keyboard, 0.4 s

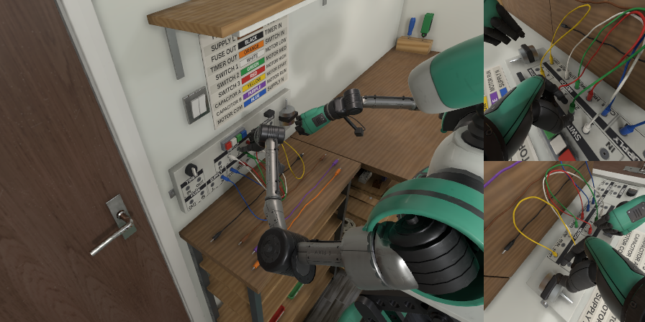R 163 646 979, -27 51 82, -83 31 -47, 7, tips 15 31 124, 16 63 125, 6 43 74, -10 40 66, -21 39 60. L -45 648 871, -75 54 39, -61 -32 -73, 12, tips 15 -28 124, 16 -66 126, 6 -44 74, -10 -40 66, -22 -40 58. Base. Camera 831, -6 63 78, 100 9 0

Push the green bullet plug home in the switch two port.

L> a1 f9 w1 little 0 1 1
